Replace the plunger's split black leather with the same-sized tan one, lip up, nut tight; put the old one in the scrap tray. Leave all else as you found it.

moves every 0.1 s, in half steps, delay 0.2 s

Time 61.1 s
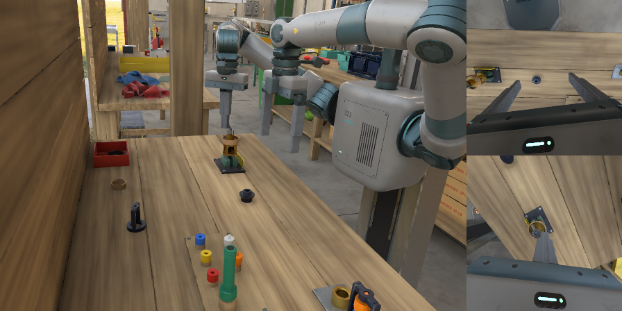C521 R498589545500600499406501534000e504522629 L532578478500600500543500410128e589502415

R555500457
R529498439
R499498432
R468498443e482492446
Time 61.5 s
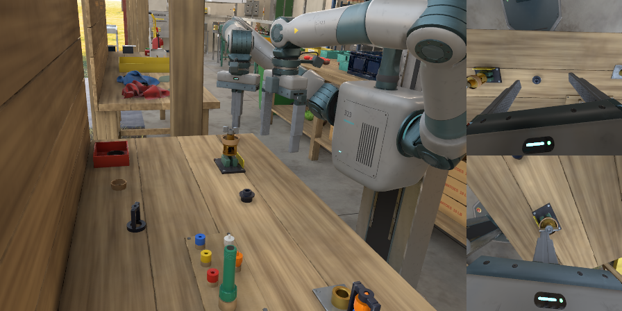C521 R507590544500600500406500534000e506520630 L532578479500600500543500410128e589502416

R447498463e483504467
R437500496e490514498
R442500529
R461500552
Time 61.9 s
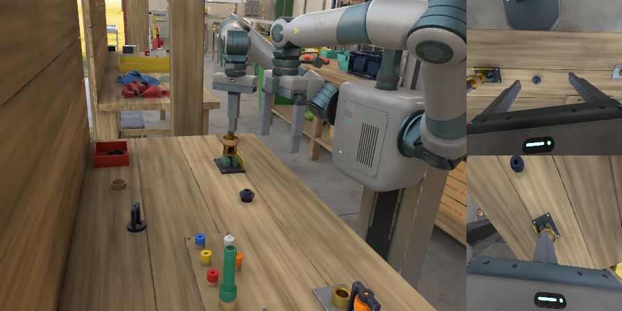C521 R502590536501600501406501534000e503518621 L532578478500600500543500410128e589502416

R488500567
R523498561
R551498547
R566498517
